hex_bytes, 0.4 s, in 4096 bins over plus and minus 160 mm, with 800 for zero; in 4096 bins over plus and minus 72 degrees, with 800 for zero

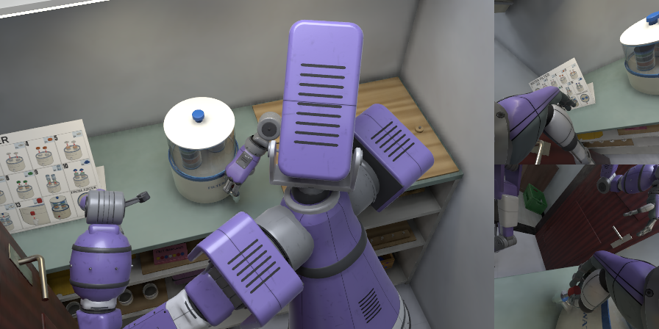R -68 1216 891, -25 96 11, -61 -6 -79, 12, tips 13 33 123, 24 59 125, 5 62 125, -10 43 55. L -356 1027 657, -1 100 0, 60 0 -80, 96, tips 15 13 123, 21 -106 124, 4 -106 125, -13 -107 122. Base. Camera 1307, -2 78 63, 100 3 0

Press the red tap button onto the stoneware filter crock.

82C7F6885800800800FF38127F97F9800800800800800800800800800800800800800800800000800800800800800800800800800800800800800800800
